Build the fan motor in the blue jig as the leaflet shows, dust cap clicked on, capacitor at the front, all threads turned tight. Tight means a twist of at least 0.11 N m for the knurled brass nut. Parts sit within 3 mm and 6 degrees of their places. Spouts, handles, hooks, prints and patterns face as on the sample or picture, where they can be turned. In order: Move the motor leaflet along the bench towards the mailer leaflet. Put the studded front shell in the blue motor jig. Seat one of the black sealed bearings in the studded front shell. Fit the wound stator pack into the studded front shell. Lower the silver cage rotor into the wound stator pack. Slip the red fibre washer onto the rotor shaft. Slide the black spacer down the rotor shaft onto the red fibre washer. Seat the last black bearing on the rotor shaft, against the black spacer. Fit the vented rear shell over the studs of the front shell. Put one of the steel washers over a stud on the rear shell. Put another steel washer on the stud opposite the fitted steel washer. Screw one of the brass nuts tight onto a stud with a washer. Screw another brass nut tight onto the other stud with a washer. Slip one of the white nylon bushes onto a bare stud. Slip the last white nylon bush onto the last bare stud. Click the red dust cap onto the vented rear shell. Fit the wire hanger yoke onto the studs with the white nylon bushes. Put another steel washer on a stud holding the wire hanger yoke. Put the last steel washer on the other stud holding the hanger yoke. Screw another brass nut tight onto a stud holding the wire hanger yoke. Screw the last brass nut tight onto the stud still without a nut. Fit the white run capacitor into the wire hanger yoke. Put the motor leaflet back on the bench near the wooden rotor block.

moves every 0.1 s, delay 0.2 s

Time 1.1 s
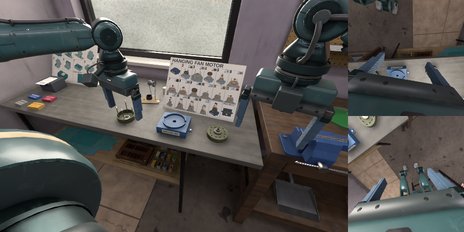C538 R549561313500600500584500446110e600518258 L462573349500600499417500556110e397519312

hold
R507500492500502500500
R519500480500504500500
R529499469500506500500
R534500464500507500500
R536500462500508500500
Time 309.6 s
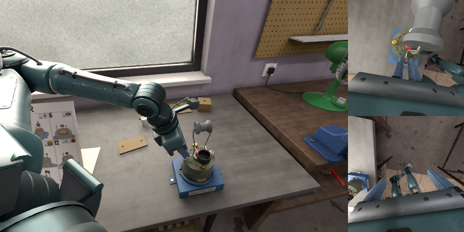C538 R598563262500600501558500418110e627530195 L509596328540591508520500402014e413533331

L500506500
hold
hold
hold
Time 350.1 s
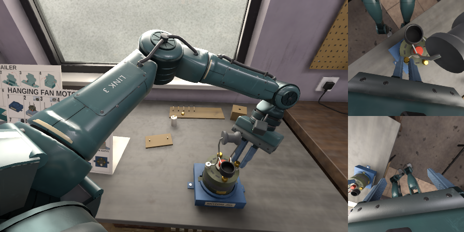C538 R598564262500600501558500418110e627530195 L546599321466591478446501584014e492526333

L500500498500559500500
L500500499500559500500
L500500499500557500500e496488499
L499500499500558500500
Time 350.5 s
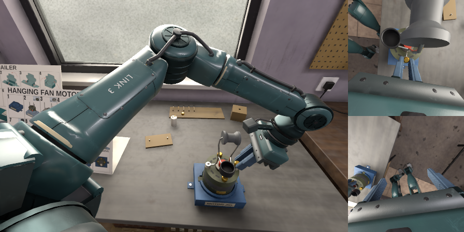C538 R598564262500600501558500418110e627530195 L546599320461591511528500596014e498523328

L499500499500551501510
L500500500500510501507e498498500
L501500500499468500500
L501500501499446500500e512511496
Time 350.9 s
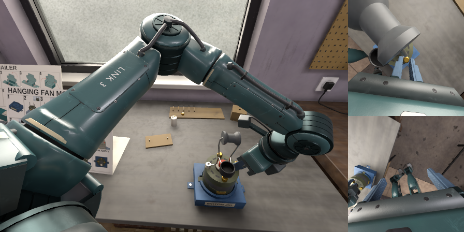C538 R598564262500600501558500418110e627530195 L546599320478591534585500552022e495519329

L500500501500442500500
L500499501500441500500
L500500500500442500500e497510505
L500500501500442500500
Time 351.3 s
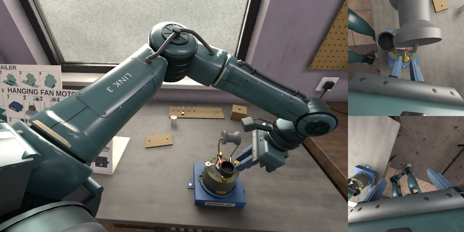C538 R598564262500600501558500418110e627530195 L546598320461591511527500596021e498522328

L500500502500442500500e484503511
L499500502500443500500
L499500502500446500500
L499500500500465500500
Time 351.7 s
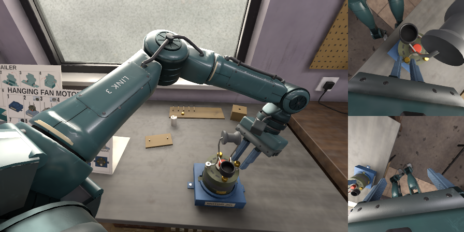C538 R598564262500600501558500418110e627530195 L546598321466591478446500584021e495526331

L500500500500487500500
Le500496499
hold
hold
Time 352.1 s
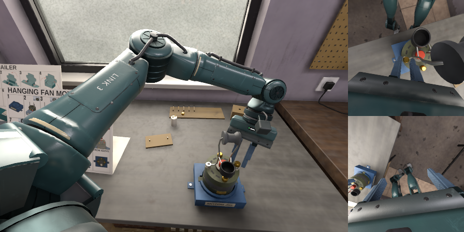C538 R598564262500600501558500418110e627530195 L546599321477591466417500555021e487526335

L500500499500523500479
L500500499500547500500
L501500498500558500500e526499485
L501500499500558500500
